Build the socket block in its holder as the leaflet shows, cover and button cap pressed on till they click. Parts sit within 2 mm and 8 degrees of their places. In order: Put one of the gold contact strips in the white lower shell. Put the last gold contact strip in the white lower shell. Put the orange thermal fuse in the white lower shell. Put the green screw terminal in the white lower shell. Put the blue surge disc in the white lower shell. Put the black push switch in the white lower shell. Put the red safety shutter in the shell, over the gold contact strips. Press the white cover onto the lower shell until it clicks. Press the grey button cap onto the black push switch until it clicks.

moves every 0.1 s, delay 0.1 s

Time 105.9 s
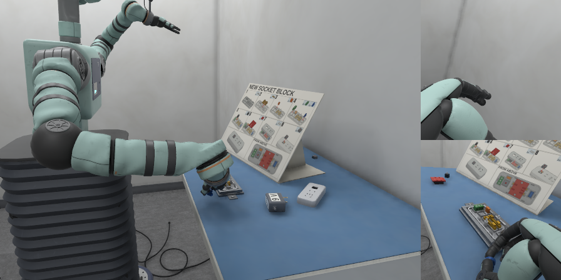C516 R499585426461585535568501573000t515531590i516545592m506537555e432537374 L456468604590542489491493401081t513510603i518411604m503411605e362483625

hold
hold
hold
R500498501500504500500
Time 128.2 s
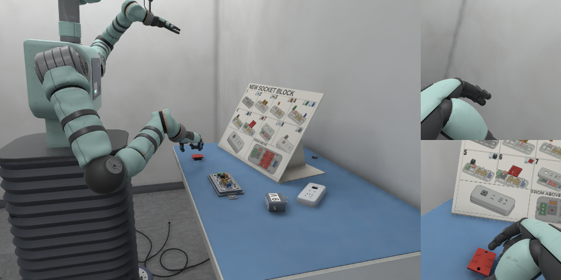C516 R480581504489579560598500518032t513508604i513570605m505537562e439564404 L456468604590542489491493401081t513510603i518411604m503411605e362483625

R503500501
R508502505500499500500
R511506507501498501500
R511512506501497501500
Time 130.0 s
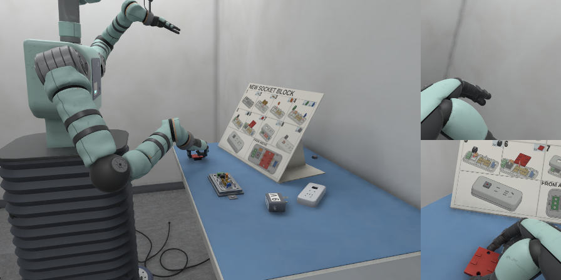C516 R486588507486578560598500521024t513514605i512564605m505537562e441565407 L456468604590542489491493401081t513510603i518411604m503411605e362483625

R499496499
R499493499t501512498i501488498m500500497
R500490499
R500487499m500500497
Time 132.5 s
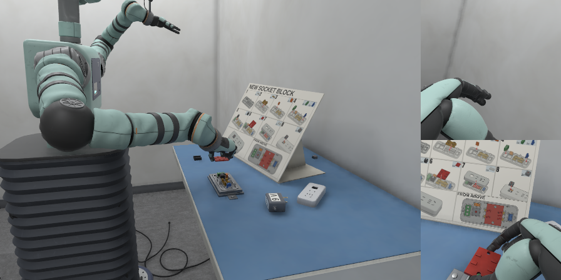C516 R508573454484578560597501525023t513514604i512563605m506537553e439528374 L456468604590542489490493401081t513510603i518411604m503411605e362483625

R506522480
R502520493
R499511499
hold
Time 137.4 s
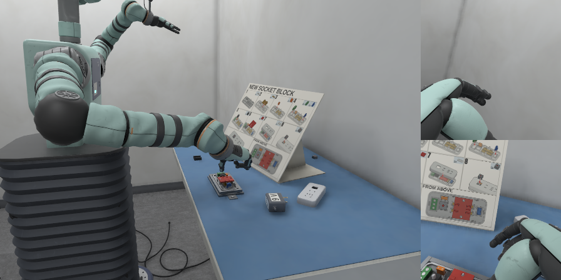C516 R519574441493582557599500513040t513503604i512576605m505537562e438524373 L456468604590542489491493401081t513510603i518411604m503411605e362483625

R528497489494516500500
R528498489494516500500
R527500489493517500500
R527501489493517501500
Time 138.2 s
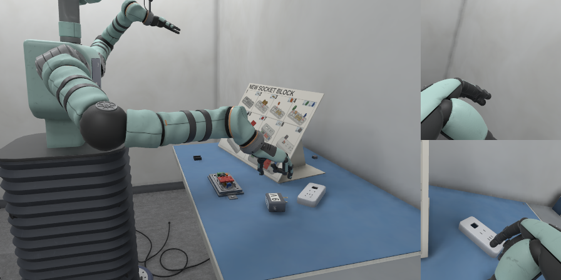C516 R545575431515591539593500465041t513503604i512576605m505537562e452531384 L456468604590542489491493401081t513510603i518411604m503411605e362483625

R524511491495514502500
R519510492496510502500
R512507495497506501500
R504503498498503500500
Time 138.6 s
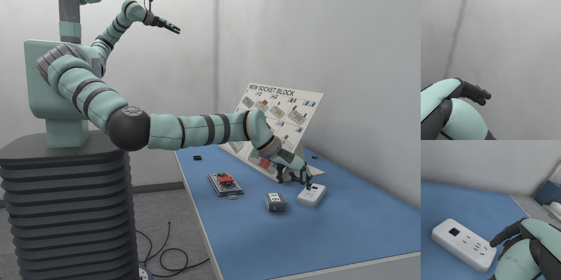C516 R557580427519594530584500446041t513503604i512576605m505537562e460535395 L456468604590542489491493401081t513510603i518411604m503411605e362483625

hold
hold
hold
R510500504
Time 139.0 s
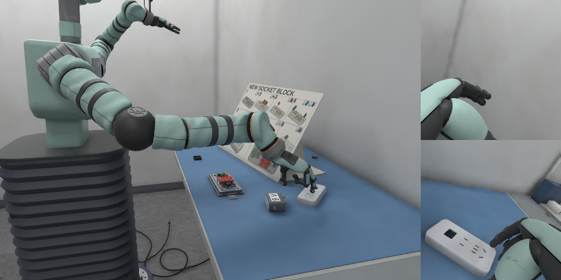C516 R558581427520594528583499444041t513503604i512576605m505537562e462535396 L456468604590542489491493401081t513510603i518411604m503411605e362483625

R521501508501500500500
R524505511501499500500
R523508511500499500500
R514512506
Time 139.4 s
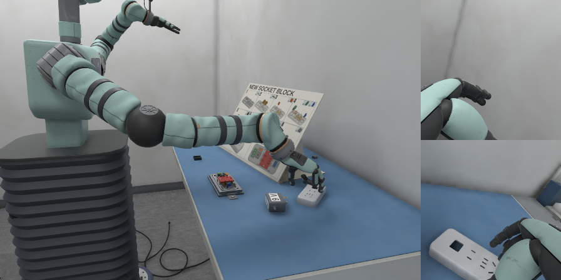C516 R565583430519594529583500445041t513503604i512576605m505537562e467535405 L456468604590542489491493401081t513510603i518411604m503411605e362483625

R504514502
R500508500
hold
R498499499
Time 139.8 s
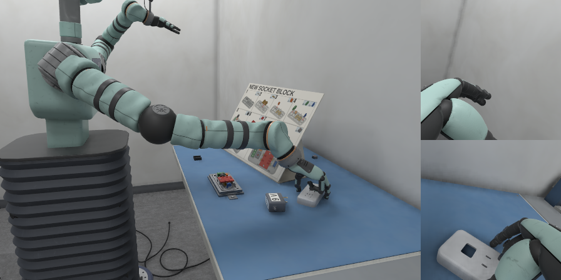C516 R569589432519594529584500445041t513503604i512576605m505537562e470536412 L456468604590542489491493401081t513510603i518411604m503411605e362483625

Rt500504500i500497500
Rt500506500i500494500
hold
Rt500505500i500494500
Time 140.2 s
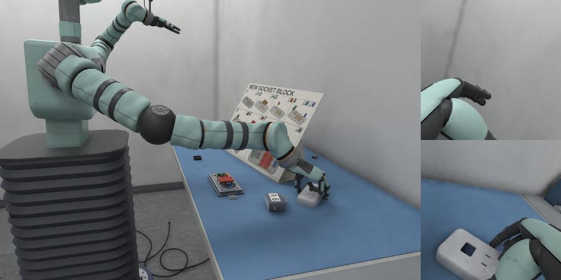C516 R569589432519594529584500445037t513505604i512574605m505537562e470536412 L456468604590542489491493401081t513510603i518411604m503411605e362483625

Ri500495500
Rt500503500i500495500
Rt500499500i500499500
Rt501507500i501492500m500500499
Rt501516498i502485498m500500497
Rt501522497i502480497
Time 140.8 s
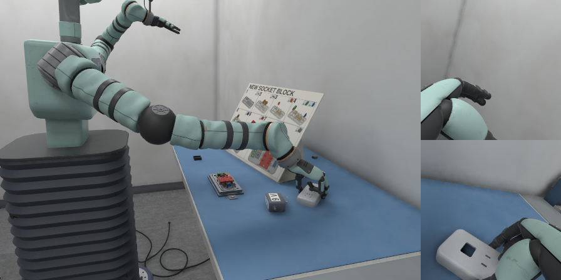C516 R569589432519594529584500445030t513509604i513567605m505537562e470536412 L456468604590542489491493401081t513510603i518411604m503411605e362483625

R499498500i502481496m500500497
R499496500t501522496i502479495m500500497
R499493500
R499489500m500500497
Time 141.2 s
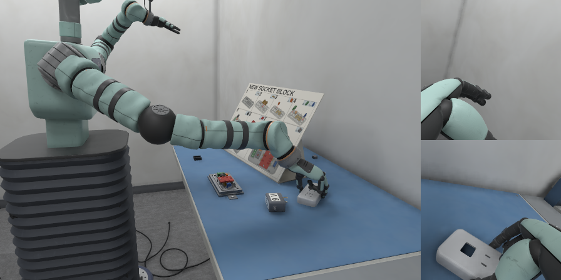C516 R569588432519594529584500445028t513511605i513566605m506537558e470536412 L456468604590542489491493401081t513510603i518411604m503411605e362483625

R499487499t502522496
R499485499
R499484500m500500498
R499490500
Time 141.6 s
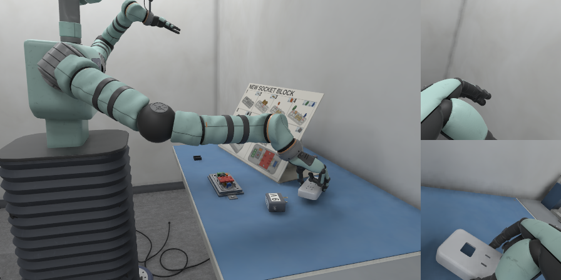C516 R569583432519594529584500445028t513511605i513566605m506537555e470535410 L456468604590542489491493401081t513510603i518411604m503411605e362483625

hold
R499498500i502479496m500501499
hold
R498496499500499500500
R498486498500497500500
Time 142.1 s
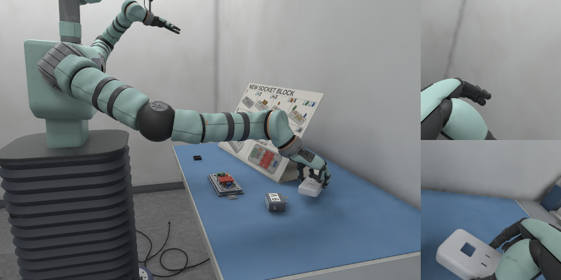C516 R569581432519594529584500445029t513511605i513567605m506538553e470534410 L456468604590542489491493401081t513510603i518411604m503411605e362483625

R499473497500495500500
R498461492500493500500
R497453487500491500500e499477483
R496450483501489500500
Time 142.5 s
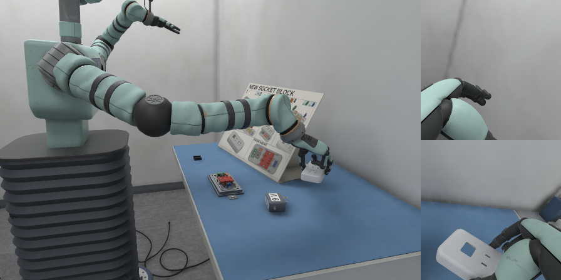C516 R569568429516594530588500453029t513511605i513567605m506538553e470530405 L456468604590542489491493401081t513510603i518411604m503411605e362483625

R492452483501488500500
R478464492500487500500
R463480504500486500500
R456499514500486500500
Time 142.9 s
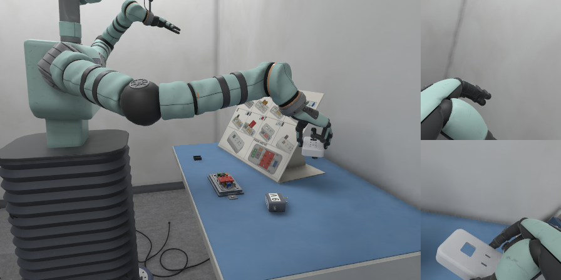C516 R562551425511594533595500470029t513511605i513567605m506538553e466521396 L456468604590542489491493401081t513510603i518411604m503411605e362483625

R455513520500487501500
R455519524501487501500
R456520525501486501500
R456521524501486501500
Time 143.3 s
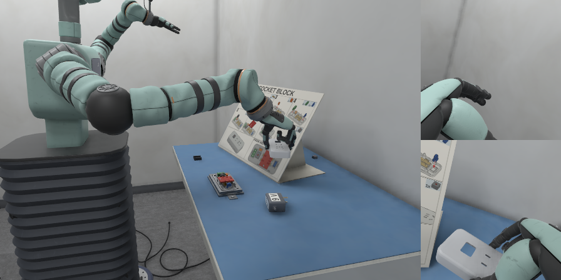C516 R542557433504594534600499490028t513511605i513567605m506538553e455523383 L456468604590542489491493401081t513510603i518411604m503411605e362483625

R456521524501486501500
R456521524501487501500
R457522523500488501500
R460525522500489500500
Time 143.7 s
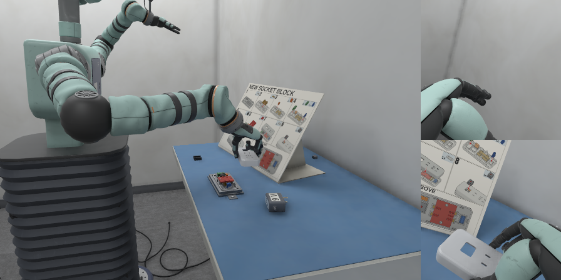C516 R523566443497594534599500510028t513511605i513567605m506538553e446525377 L456468604590542489491493401081t513510603i518411604m503411605e362483625

R466527519501490500500
R478525512501493501500
R489521505501495501500
R496513502
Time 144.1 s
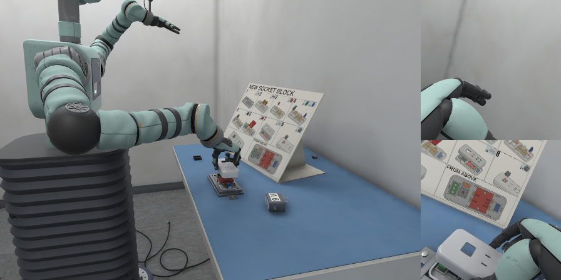C516 R511577450492594534597500523028t513511605i513567605m506538553e440530376 L456468604590542489491493401081t513510603i518411604m503411605e362483625

hold
hold
hold
R499501500499500500500
R499504500
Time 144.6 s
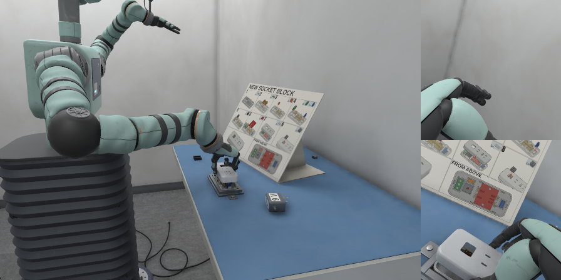C516 R510580450491594534597500525028t513511605i513567605m506538553e440532376 L456468604590542489491493401081t513510603i518411604m503411605e362483625

R499505499
R499505499
R499504500
R499502500
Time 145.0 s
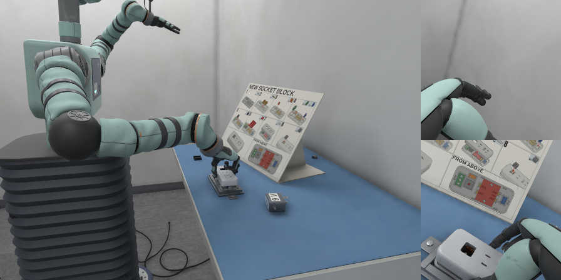C516 R510583450491594533597500525028t513511605i513567605m506538553e440534377 L456468604590542489491493401081t513510603i518411604m503411605e362483625

R499502500
R499502500
R499501500
R499501499
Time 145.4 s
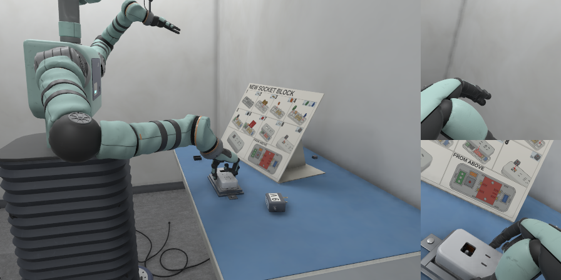C516 R510584450491594533597500525028t513511605i513567605m506538553e440535377 L456468604590542489491493401081t513510603i518411604m503411605e362483625

hold
R499499500
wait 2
R499499500t503526494i503474494
R499501500t505539487i505462486
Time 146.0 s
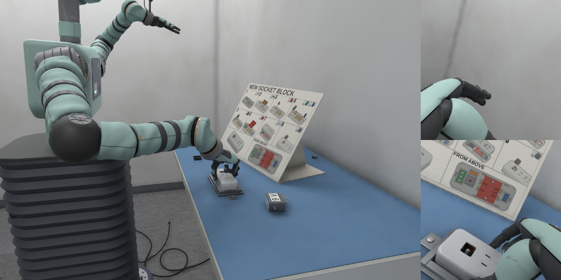C516 R510585450491594533597500525028t513511605i513567605m506538553e439535377 L456468604590542489491493401081t513510603i518411604m503411605e362483625

R499504499t505542484i505459483
R499507499t504543483i505458482
R499509499
R499510500i505458482
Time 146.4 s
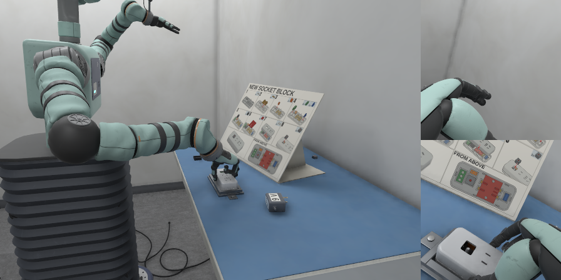C516 R510586450492594533597500525027t514512604i514567605m506538553e439535377 L455468604590542489491493401081t513510603i518411604m503411605e362483625

R500511500
R500512500
R500512500
hold
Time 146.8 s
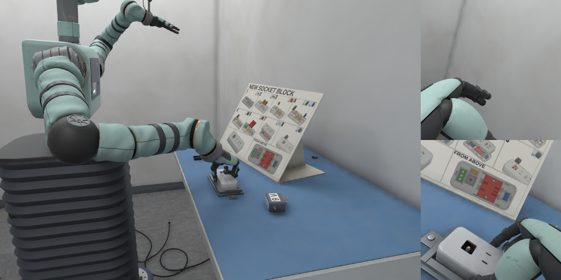C516 R510586450492594534597499525027t514512604i513567605m506538553e439536378 L455468604590542489491493401081t513510603i518411604m503411605e362483625

hold
R500504500
R500498500
R500498500
Rt502533490i504466489
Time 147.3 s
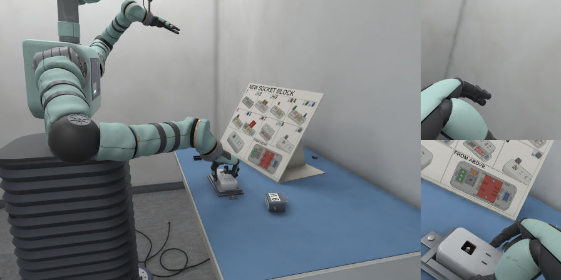C516 R510586450491594533597500525027t514512604i513567605m506538553e439535377 L455468604590542489491493401081t513510603i518411604m503411605e362483625

R499499500t501512498i501488498
Rt501500500i501501500
Rt501499500i502502500
Rt501499500i501502500
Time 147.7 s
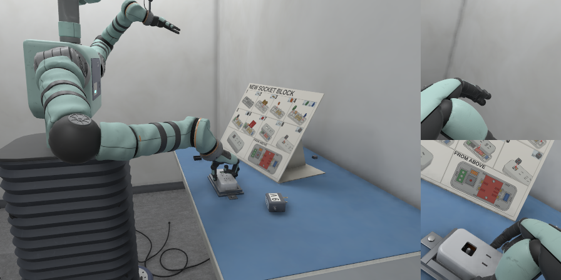C516 R510585450491594533597500525029t513510604i512567605m506538553e439535377 L456468604590542489491493401081t513510603i518411604m503411605e362483625

Rt500499500i500502500
Rt500495499i500505500m500500501
Rt500491499i500508500m500499504
Rt499494500i500505500m500500505
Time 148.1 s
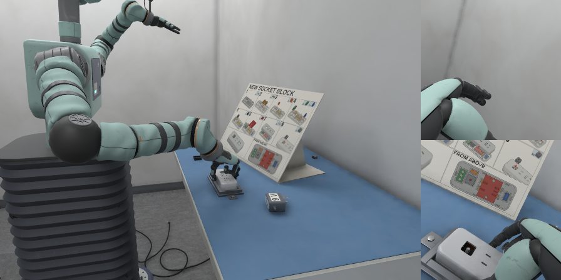C516 R510586450491594533597500525035t514507604i513572605m506538554e439535377 L456468604590542489491493401081t513510603i518411604m503411605e362483625

Rt499498501i500501500m500500505
R499497500m500500505
R499491500t500502500m500499504
R500485498
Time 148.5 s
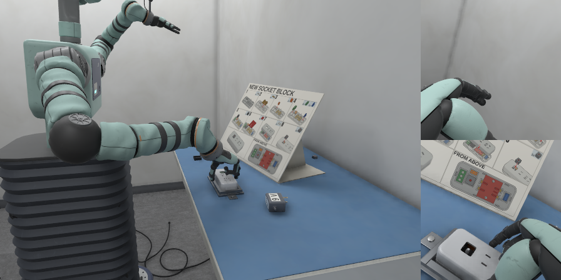C516 R510585450491594533597500525041t513502604i513575605m506537560e439535377 L456468604590542489491493401081t513510603i518411604m503411605e362483625

R501484491
R502487485m500500501
R501492489
hold
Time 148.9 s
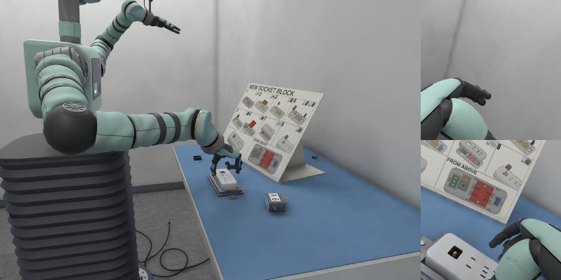C516 R511579446491594533597500525039t513504604i513575605m506536562e439530375 L456468604590542489491493401081t513510603i518411604m503411605e362483625

hold
hold
R498488499
R496475497501501499500
R493465493503502499500
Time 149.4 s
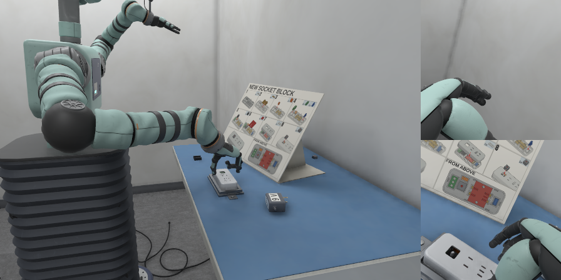C516 R511577445491594533597500525039t513504604i513575605m506537562e439527374 L456468604590542489491493401081t513510603i518411604m503411605e362483625

R490459489505503499500
R488455486506504499500
R487454485506504499500
R487456485506504498500e476448493
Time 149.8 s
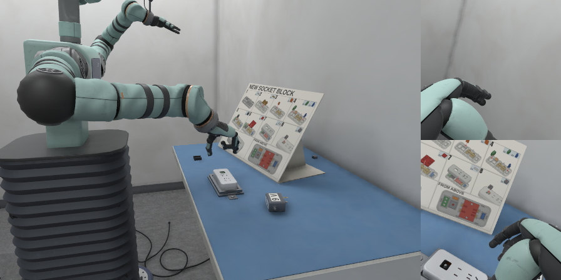C516 R508560441495592539598497520039t513504604i513574605m506537562e433512368 L456468604590542489491493401081t513510603i518411604m503411605e362483625

R488458488507504498500e475473495
R488457488507504498500e471505492
R487455484507505498500e471523492
R486454482507506498500
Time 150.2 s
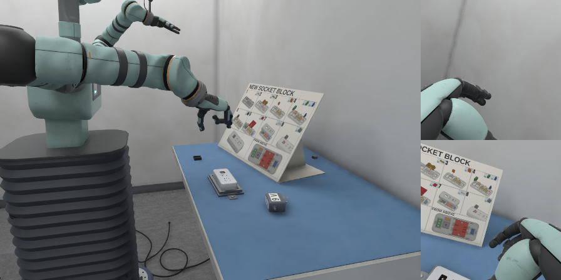C516 R503541435500588548599493513039t513504604i513574605m506537562e422500365 L456468604590542489491493401081t513510603i518411604m503411605e362483625

R486454482507506497500
R486454484507505497500
R487454484507505497500
R487454484507505497500
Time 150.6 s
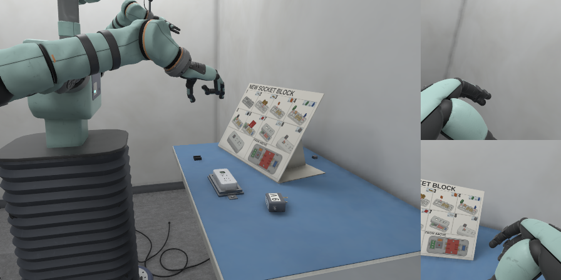C516 R498520428508582557599488504039t513504604i513574605m506537562e412508362 L456468604590542489491493401081t513510603i518411604m503411605e362483625

R487454484507505497500
R487456485506505497500
R488459486505504497500
R490466488504503498500
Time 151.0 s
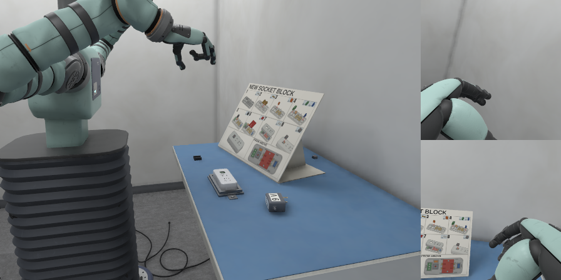C516 R492500422516575564599484495039t513504604i513574605m506537562e408509362 L456468604590542489491493401081t513510603i518411604m503411605e362483625

R493475492503502498500
R496485496
hold
hold
